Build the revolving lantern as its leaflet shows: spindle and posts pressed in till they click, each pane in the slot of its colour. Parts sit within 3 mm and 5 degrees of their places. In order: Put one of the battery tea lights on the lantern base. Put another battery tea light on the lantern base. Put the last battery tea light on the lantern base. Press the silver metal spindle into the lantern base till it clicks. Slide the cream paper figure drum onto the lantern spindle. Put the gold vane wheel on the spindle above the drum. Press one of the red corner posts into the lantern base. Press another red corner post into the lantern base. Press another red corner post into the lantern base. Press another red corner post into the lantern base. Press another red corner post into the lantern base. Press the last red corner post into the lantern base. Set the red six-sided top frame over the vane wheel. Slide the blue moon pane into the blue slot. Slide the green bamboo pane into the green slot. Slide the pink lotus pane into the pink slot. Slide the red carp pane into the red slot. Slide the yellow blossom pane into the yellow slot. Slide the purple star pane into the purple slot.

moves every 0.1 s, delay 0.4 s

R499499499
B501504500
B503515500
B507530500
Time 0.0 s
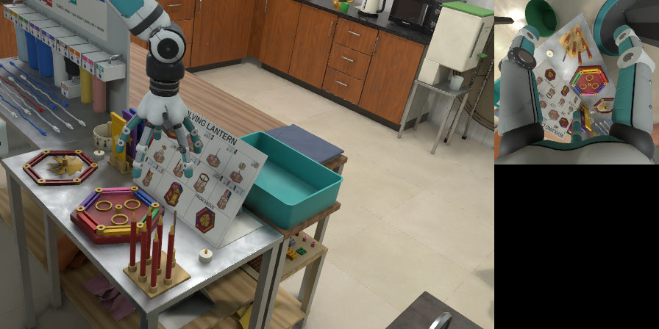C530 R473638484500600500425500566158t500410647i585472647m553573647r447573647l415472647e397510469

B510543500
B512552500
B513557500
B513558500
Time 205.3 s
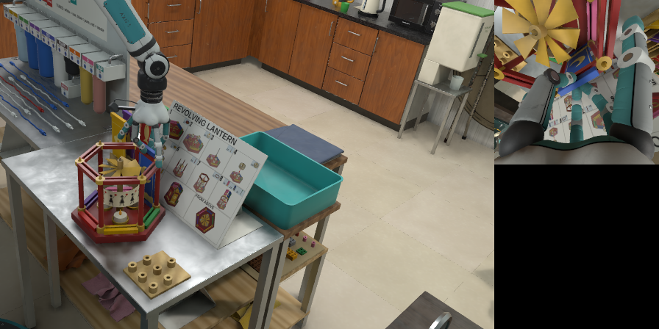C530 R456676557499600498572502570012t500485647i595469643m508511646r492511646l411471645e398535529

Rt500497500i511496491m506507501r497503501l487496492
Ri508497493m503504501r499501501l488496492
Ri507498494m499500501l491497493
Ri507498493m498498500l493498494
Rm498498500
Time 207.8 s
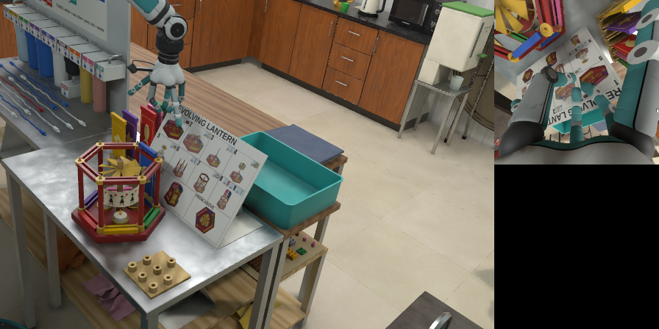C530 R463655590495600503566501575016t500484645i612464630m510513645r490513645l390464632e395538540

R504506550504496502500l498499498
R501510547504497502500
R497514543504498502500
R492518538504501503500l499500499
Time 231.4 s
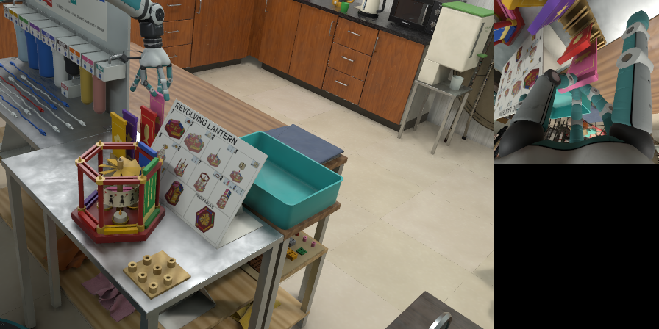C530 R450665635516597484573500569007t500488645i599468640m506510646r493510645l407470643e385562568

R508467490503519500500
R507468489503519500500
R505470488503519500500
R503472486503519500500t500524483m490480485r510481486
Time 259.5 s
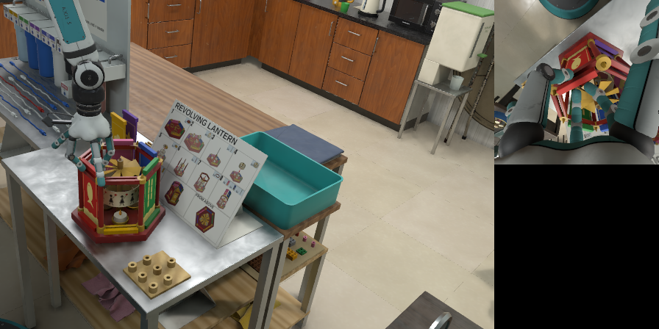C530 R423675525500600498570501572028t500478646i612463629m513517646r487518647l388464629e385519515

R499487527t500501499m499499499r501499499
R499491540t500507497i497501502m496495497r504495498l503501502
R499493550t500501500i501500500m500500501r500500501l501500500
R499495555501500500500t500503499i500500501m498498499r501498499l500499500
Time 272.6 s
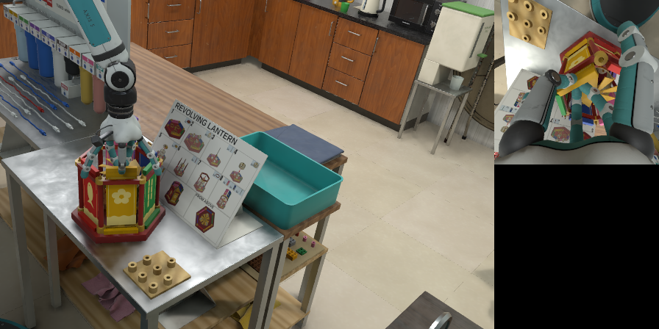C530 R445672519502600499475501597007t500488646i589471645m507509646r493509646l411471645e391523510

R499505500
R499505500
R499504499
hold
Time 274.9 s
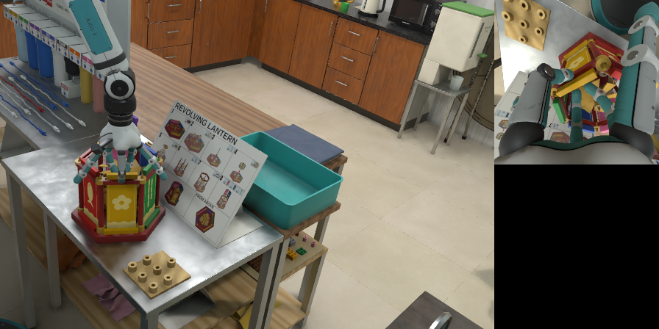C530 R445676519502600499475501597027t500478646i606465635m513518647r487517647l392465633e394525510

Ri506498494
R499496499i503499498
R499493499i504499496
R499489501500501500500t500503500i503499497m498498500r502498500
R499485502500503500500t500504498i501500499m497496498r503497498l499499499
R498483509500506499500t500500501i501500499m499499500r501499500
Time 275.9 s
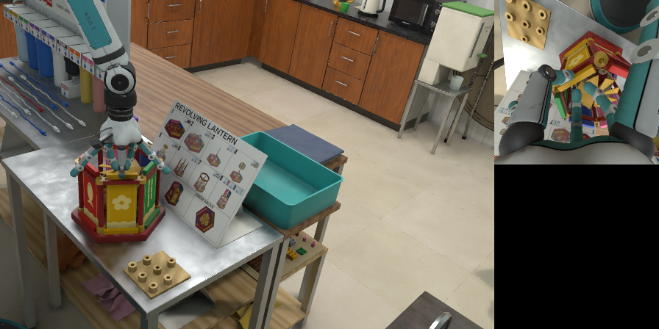C530 R445672520502600499476501597023t500481646i612463629m512516646r489516646l389464631e391523510

R491490551501515500500t500496502i501500499m502503502r498503502l499500499
R491493552501515501500i501500499r499502502l497499497
R491497552501515501500l496499496
R490501552501515501500t500499501
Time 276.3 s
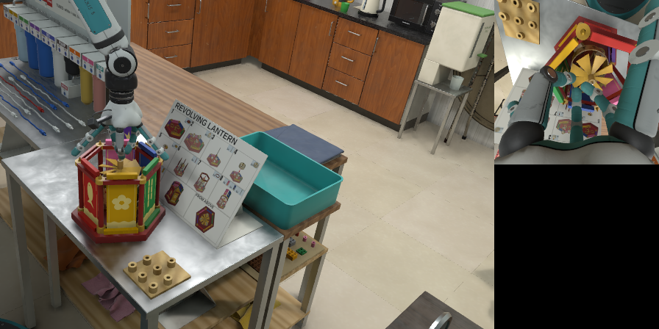C530 R443665535503600499496501600016t500484645i612463630m509513645r490513645l389464631e384519518

R490503552501515500500l497499497
R490504552502515500500l498499498
R490505552502516501500
R491505551501516501500l497499497
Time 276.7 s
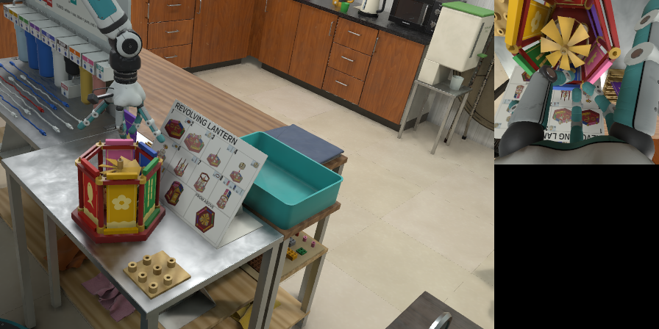C530 R440663558502600499518501598022t500481646i611464631m511515646r489515647l389464631e383522528

R491506551501516500500
R491506550501515500500
R491507547501514500500
R493507542501513500500
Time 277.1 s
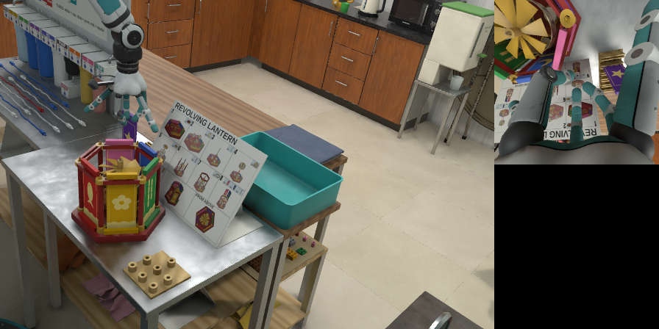C530 R437665578501600499537500593022t500481647i611464631m511515646r489516647l389464631e383526537

R494506536501512500500
R495505529501510500500
R495504523501507500500
R497503516501505500500
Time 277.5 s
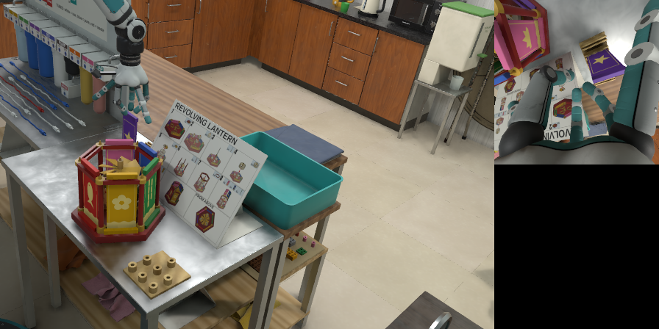C530 R434668602501600499559500581022t500481647i611464631m511515646r489516647l389464631e383536550

R498502508501503500500
R499501503501502500500
R500500501
hold
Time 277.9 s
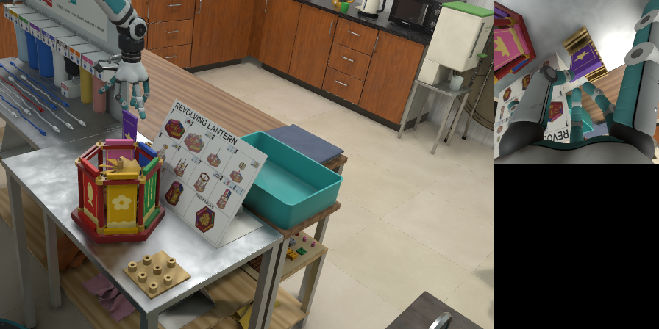C530 R432671615501600499570500572022t500481647i611464631m511515646r489516647l389464631e383541556

hold
hold
hold
hold
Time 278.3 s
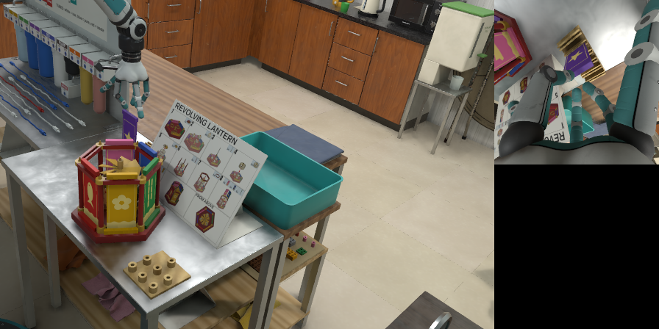C530 R432672617501600500571499570022t500481647i611464631m511515646r489516647l389464631e383542557

R501499498
hold
hold
R500499498
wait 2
R500501499
R500505499500500501500
R499511498
R499515498
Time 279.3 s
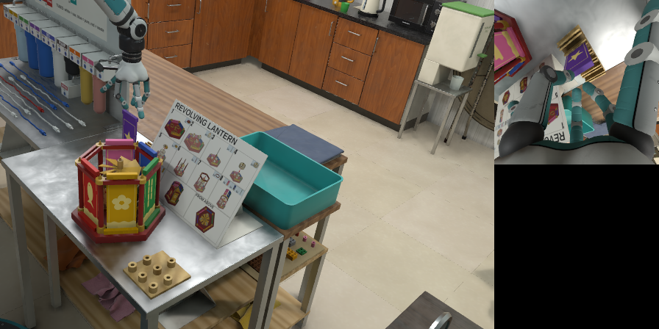C530 R432672617501600500571499570022t500481647i611464631m511515646r489516647l389464631e383542557

R500514498
R500511498500500500500t500502500m499499500r501498500l498500498
R500507499t500505500m497496500r503495500
R500504499t500505500
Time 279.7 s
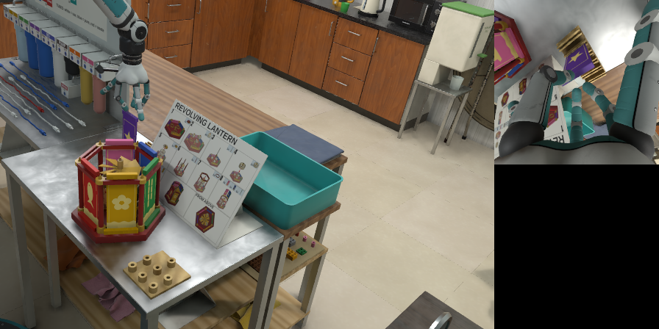C530 R432674617500600500571500570022t500481647i611464631m511515646r489516647l389464631e384543558

Rt500505500m497496500r504495500l498499498
Rt500505500m497496500r504495500
Rt500500499m497495500r501499499
Rt500505497m498497498r503495497
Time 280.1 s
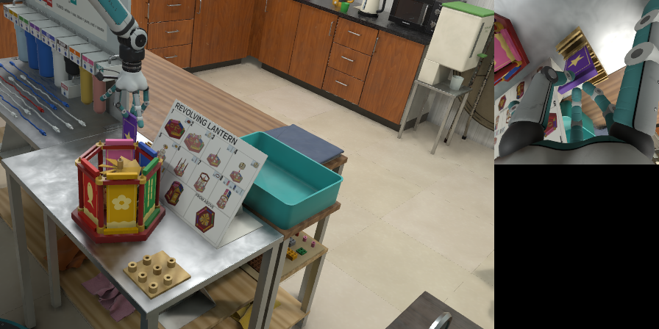C530 R432680617500600500571500570018t500483647i611464631m510514647r490514647l389464631e385547559

Rt500511493i499500501m495493494r506491493l501500501
Rt500517490i496501504m493490491r508488491l505502504
Rt500520487i494502505m491487489r510485489l507502506
R500495499t500525482i493502506m488482485r512481484l506502505
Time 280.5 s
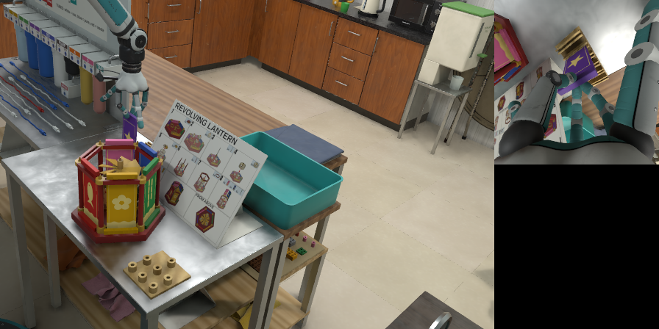C530 R432680617500600500571500570011t500485647i611464631m507510648r493511648l389464631e385547559

R500489499t500525482i494502505r513480484l506502505
R500483498t500525482i494502504m488481485l506502504
R500480498i496501503
R500477499
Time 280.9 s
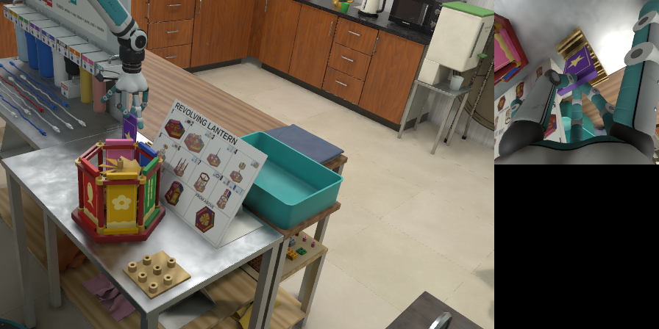C530 R432680617500600500571500570008t500487646i607465634m507510646r494510646l393465634e385547559

R500476498i497501502r512480484l505502503
R500477497500501500500i499501501l506502503
R499479495500502500500
R497479489500505500500l505501502
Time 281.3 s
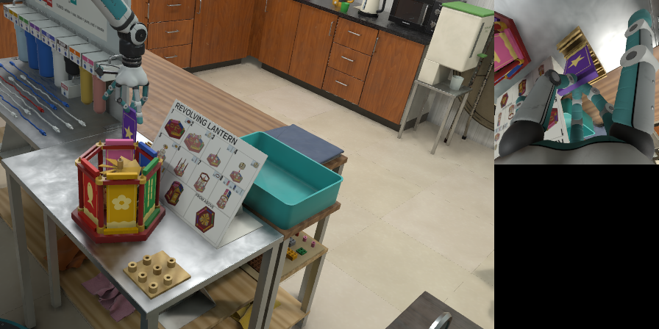C530 R432673617500600500571500570007t500488646i600467640m506510646r494510646l401468640e383542557

R494476481500509500500l505502502
R492470472500513500500
R490464465500516500500
R489461461500517500500r511479484l501500501
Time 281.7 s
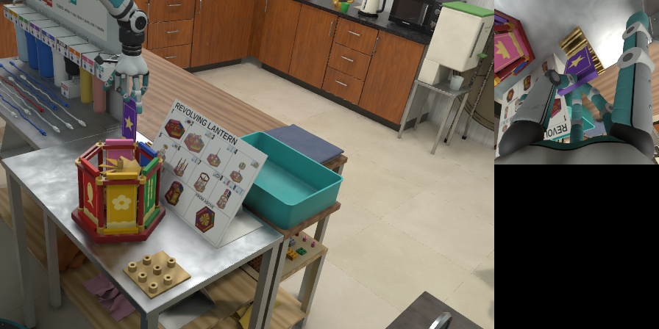C530 R431665616500600500572500569007t500488646i599468640m506510645r494510646l406470643e381538554

R488461460500518501500
R488463459499518501500
R489464457499518500500
R489466455499519500500
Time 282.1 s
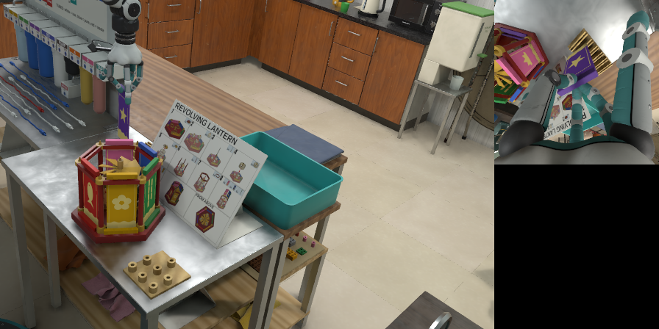C530 R427651604501600500585499552007t500488646i600468640m506510645r494510646l411471645e373522541

R489468453500519501500
R492473451500519501500
R495479450499519500500
R498487450499518500500
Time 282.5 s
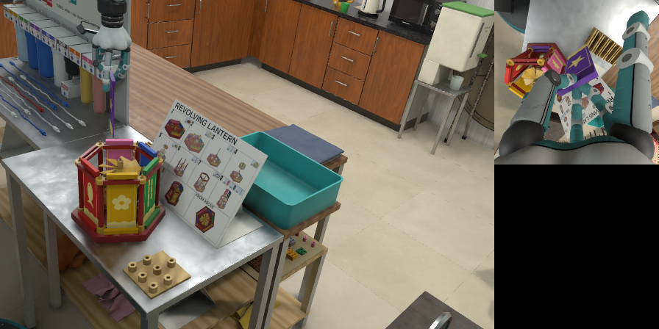C530 R422637589501600500595499531007t500488646i600468640m506510645r494509646l411471645e365513530

R501494451499517500500m490481486r511479485
R503499457499515500500
R503501466499513500500
R502503476500510500500
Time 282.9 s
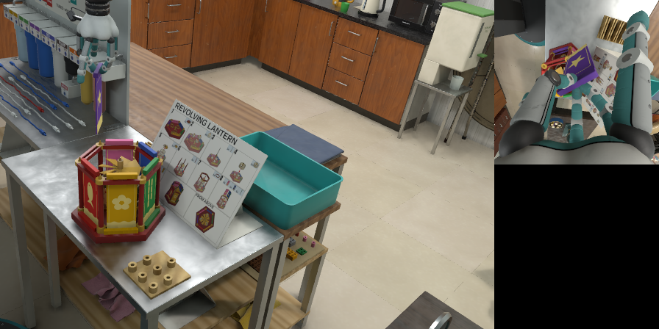C530 R418626569501600501600499503007t500488646i600468640m506510645r494509646l411471645e353506514

R501504484500507500500
R501508491499504500500
R501512496499502500500
R500511499
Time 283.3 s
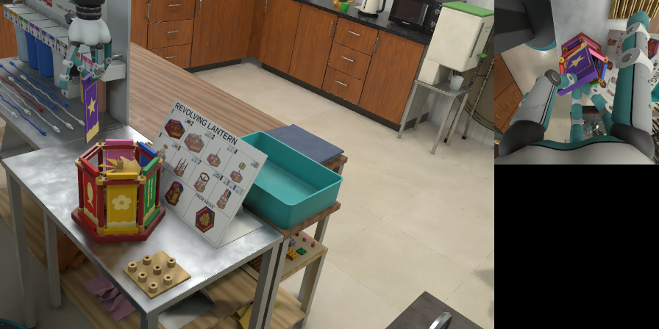C530 R418625551501600500598499481007t500488646i600468640m506509645r494509646l411471645e347504506

R500507500m490481485r510479484
R500504499
hold
hold
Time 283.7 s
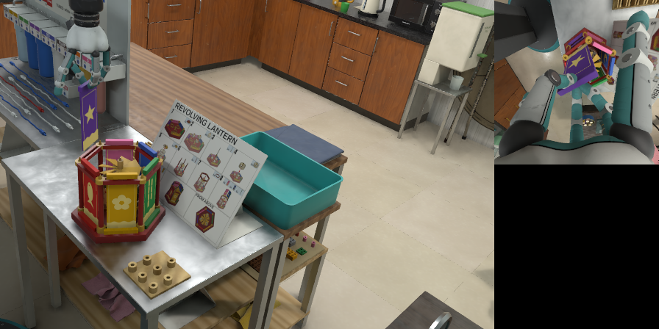C530 R418629547500600500596499474007t500488646i599468640m506509645r494509646l411471645e348504507

hold
hold
hold
R500500500
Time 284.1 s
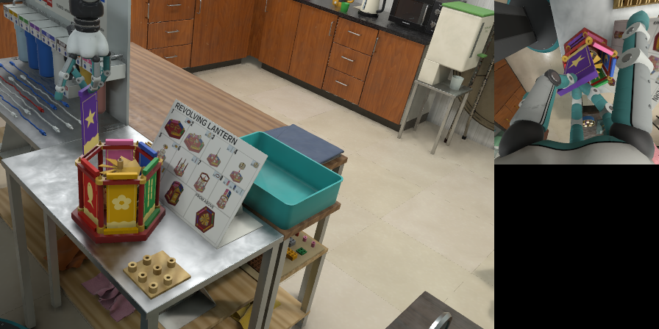C530 R418631547501600500596499474007t500488646i600468640m506509645r494509646l411471645e349504507

Rm490481486r509478485
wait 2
R499500499499501500500
R499502499
R500504500499500500500
R500506500499500501500
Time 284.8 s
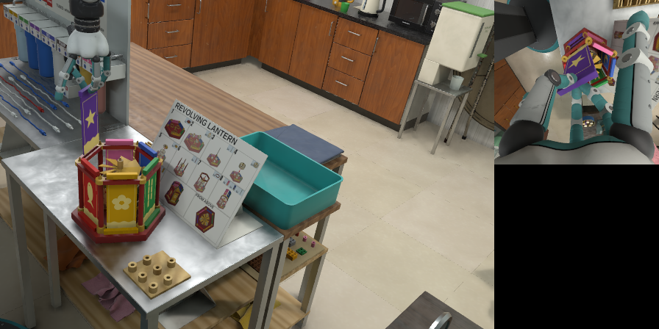C530 R418631547501600500596499474007t500488646i600468640m506509645r494509646l411471645e349504507

R500505499499500501500
R500504499
R500502499
hold
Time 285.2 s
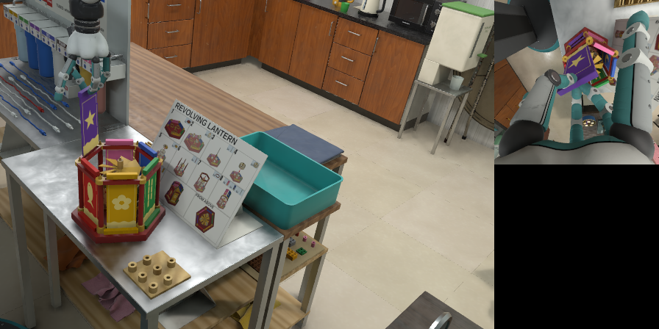C530 R418632547500600498596499473007t500488646i600468640m506509645r494509646l411471645e351505509

hold
R499503499
R499509499m491480486r509478484
R500518499
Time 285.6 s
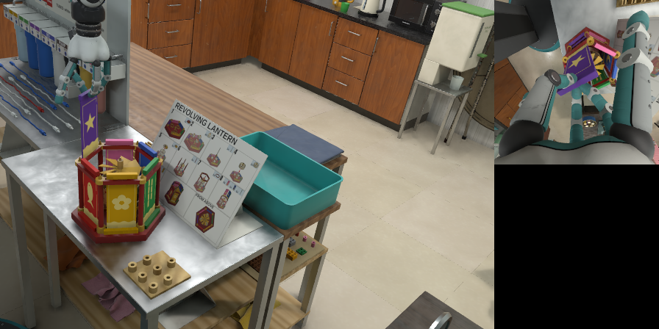C530 R418634547500600497596500473007t500488646i600468640m506509645r494509646l411471645e352505509

R501526499
R500534499
R499540499
R499540499
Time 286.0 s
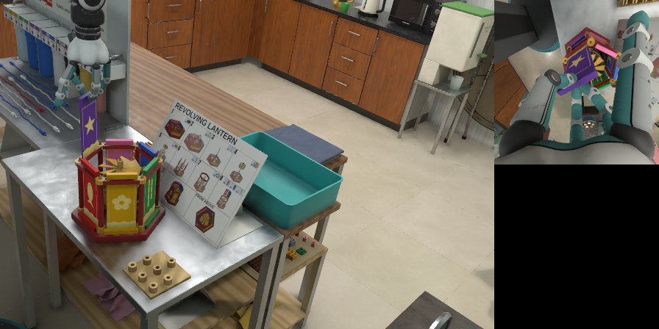C530 R418638547500600497596500473007t500488646i600468640m506509645r494509646l411471645e354506511

R500537499
R500532499
R500527498
R499521498
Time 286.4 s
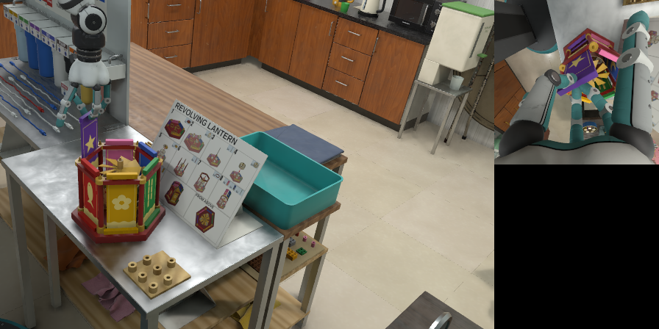C530 R418654547499600497596500473007t500488646i600468640m506509645r494509646l411471645e366510518

R499516499
R499510499
R500506499t500526481m492480486r508477484
hold
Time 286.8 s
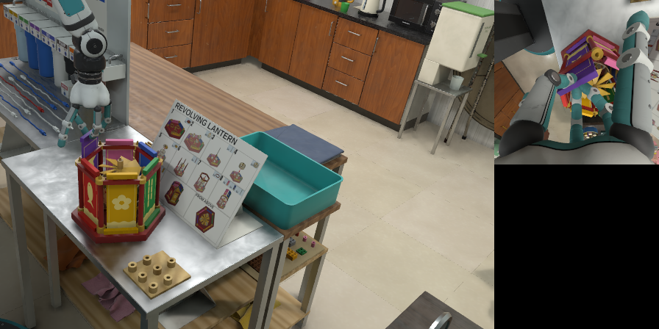C530 R418667547499600497596500473007t500488646i600468640m506509645r494509646l411471645e375515523

R499501499
hold
hold
hold
